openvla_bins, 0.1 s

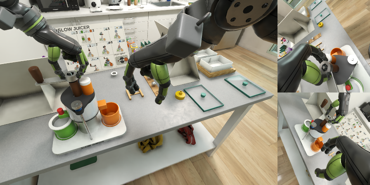R 16 1 316, 0 75 66, -82 -38 43, 51, tips 15 14 124, 24 79 125, 7 80 125, -10 40 66, -22 39 60. L -210 -58 424, -15 77 62, -89 17 -42, 30, tips 16 -24 125, 24 -67 125, 6 -70 125, -10 -43 56, -22 -42 51. Base. Head 0 41. Camera 1337, 0 -75 -66

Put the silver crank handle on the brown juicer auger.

128 128 128 128 128 128 134 128 128 128 128 128 128 128 128 128 128 128 128 128 128 128 127 128 128 128 127 126 41 128 128 128 128 128 128 128 128 128 128 128 128 128 128 128 128 128 128 128 128
